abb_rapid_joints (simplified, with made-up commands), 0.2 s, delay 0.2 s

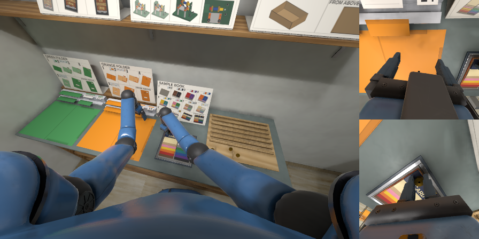R joints -35 39 48 0 -88 159, 548 114 48, 0 0 -100, 83 -56 0, 24. L joints 13 34 68 2 -98 -34, 635 339 111, 8 -1 -100, -36 -93 -2, 94. Torso joints 756. Base. Camera 103 4 833, 58 3 -81, 6 -100 0
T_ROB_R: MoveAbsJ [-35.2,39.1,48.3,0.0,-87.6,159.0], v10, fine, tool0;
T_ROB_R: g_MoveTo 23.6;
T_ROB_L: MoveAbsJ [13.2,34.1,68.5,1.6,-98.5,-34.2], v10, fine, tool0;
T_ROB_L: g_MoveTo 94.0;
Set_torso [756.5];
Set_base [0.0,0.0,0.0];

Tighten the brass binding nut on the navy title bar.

T_ROB_R: MoveAbsJ [-35.2,39.0,48.5,0.0,-87.6,159.6], v10, fine, tool0;
T_ROB_R: g_MoveTo 35.6;
Set_base [0.0,0.1,0.0];
